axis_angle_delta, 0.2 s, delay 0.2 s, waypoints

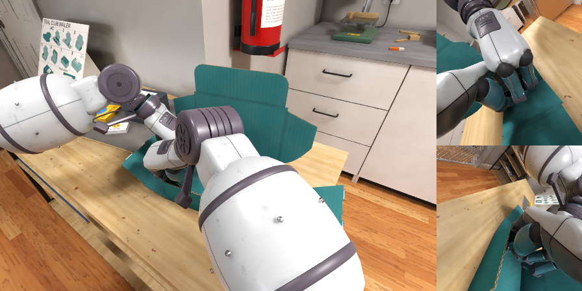R 587 72 32, 33 7 -94, -5 100 6, 0, tips 21 50 152, 30 66 154, 5 68 155. L 647 76 31, 22 -3 -98, -5 100 -4, 0, tips 21 -49 153, 30 -66 154, 6 -67 154. Base. Camera 299 -212 441, 68 39 -62, 47 -88 -3

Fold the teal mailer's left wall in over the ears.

right position: 0.3 0.0 -0.8; rotation: -0.59 -0.36 0.72 0.6; thumb: 0.4 2.4 -1.1; index: -0.1 -1.8 -0.8; middle: 0.2 -1.1 -0.6
left position: 0.2 0.0 -1.0; rotation: 0.09 0.99 0.09 0.4; gripper: 0.0; thumb: 0.6 -2.5 -1.0; index: -0.1 1.6 -0.7; middle: 0.0 0.8 -0.4
base: 0.0 0.0 0.0
